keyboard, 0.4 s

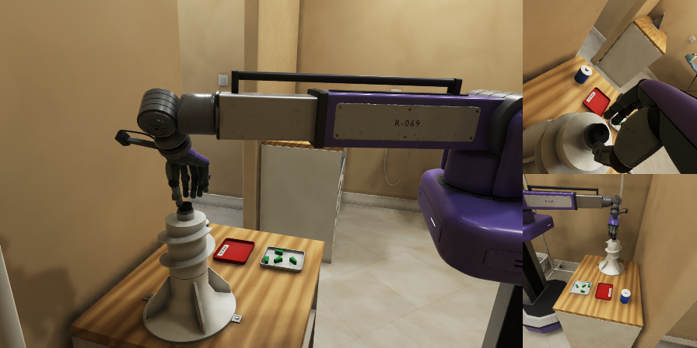R -169 275 685, 0 100 0, 18 0 98, 36, tips 15 22 122, 21 73 123, 4 73 123, -12 73 119, -27 76 107. Camera 584, 1 30 95, 100 -2 0

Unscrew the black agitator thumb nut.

> d1 f16 w1
